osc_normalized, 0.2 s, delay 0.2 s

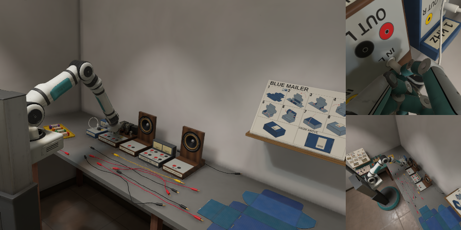R 791 -4 75, 69 35 -63, 72 -23 66, 21, tips 0 23 111, 8 -4 142, -16 -17 83, -7 5 142, -16 -6 147. Base. Camera -770 -934 787, 91 29 -30, 33 -94 9

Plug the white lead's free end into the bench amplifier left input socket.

[0.000, 0.000, 0.000, 0.000, 0.000, 0.000, 0.73, 0.000, 0.000, 0.000, 0.101, -0.051, 0.052, 0.000, 0.000, 0.000, -0.080, 0.077, 0.048, 0.014, 0.007, -0.004, 0.000, 0.000, 0.000]
